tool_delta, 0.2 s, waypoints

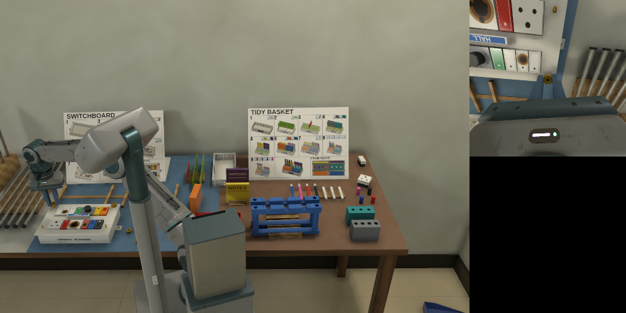R -702 987 1259, 0 100 1, -99 0 -17, 18. Base. Camera 1064, -1 54 84, 100 2 0

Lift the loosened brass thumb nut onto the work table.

R499499498500500450483 B500500500
